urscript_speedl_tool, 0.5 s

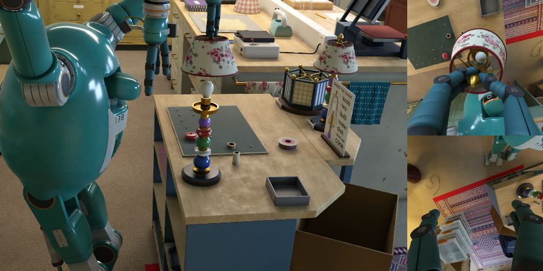R -89 402 1166, 0 100 0, 12 0 99, 126, tips 0 -75 146, 12 74 147, -12 74 147. L 47 391 1601, 0 100 0, -12 0 -99, 3, tips 0 13 144, 12 -4 145, -12 -10 146. Base. Camera 1651, 2 42 91, 100 -6 0

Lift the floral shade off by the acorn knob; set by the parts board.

speedl(in_tool([0.000, 0.000, 0.000, 0.00, 0.00, 0.00]), a=5) # right
rq_move(0) # right
set_thumb([0.000, 0.000, 0.000]) # right
set_index([0.000, 0.000, 0.000]) # right
set_middle([0.000, 0.000, 0.000]) # right
speedl(in_tool([0.013, -0.235, 0.014, 0.00, 0.00, 0.00]), a=5) # left
rq_move(255) # left
set_thumb([0.000, 0.000, 0.000]) # left
set_index([0.000, 0.000, 0.000]) # left
set_middle([0.000, 0.000, 0.000]) # left
set_base([0.000, 0.000, 0.000])
